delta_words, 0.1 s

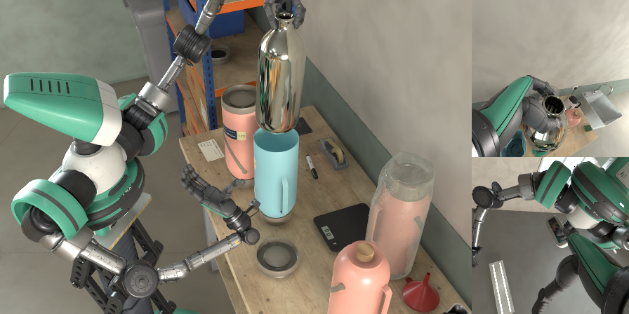R -105 1004 1051, 2 -100 8, -92 2 40, 96, tips 15 -36 106, 21 130 107, 4 131 108, -13 131 104, -30 124 85. L 105 658 1227, 17 62 -77, -97 -4 -25, 42, tips 15 -9 124, 28 -62 125, 7 -69 125, -11 -43 56, -22 -42 51. Camera 2393, -3 67 74, 100 4 0

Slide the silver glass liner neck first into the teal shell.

R left 1t500500500i500500501m500500501r500500500l500501498 L left 29 up 12 near 26 cw 4 tipleft 1 close 15t507455488i493523489m498521491r500500500l500500500
